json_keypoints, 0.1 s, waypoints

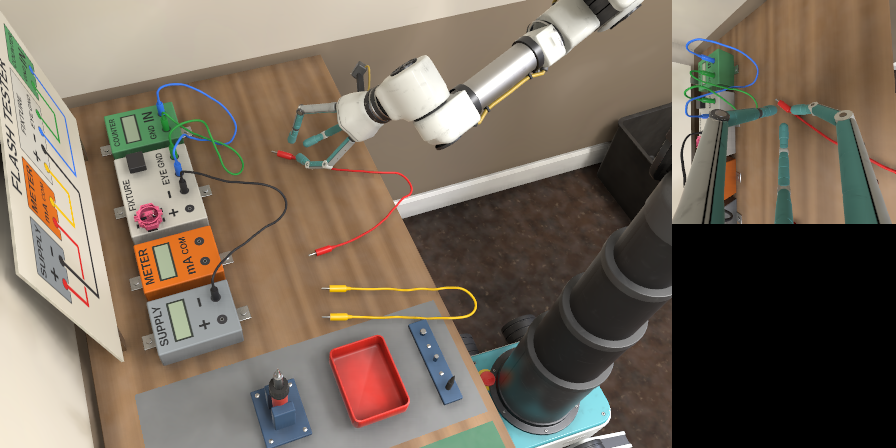R 396 -453 48, 51 -39 -76, -61 47 -64, 25, tips 0 -19 199, 16 9 199, -17 9 199. Base. Camera 619 300 981, -21 -51 -84, -95 31 5
{"arm": {"points": [334.2, -405.9, 139.3, 409.4, -463.3, 62.1, 382.0, -442.4, 33.0], "thumb": [0.0, -18.9, 199.4], "index": [16.5, 9.3, 199.4], "middle": [-16.6, 9.3, 199.5]}, "base": [0.0, 0.0, 0.000]}

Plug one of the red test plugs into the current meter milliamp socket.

{"arm": {"points": [338.9, -410.4, 134.7, 413.7, -466.9, 56.7, 386.7, -446.0, 28.2], "thumb": [0.0, -18.5, 199.9], "index": [16.8, 9.3, 199.5], "middle": [-16.0, 9.5, 199.5]}, "base": [0.0, 0.3, 0.000]}
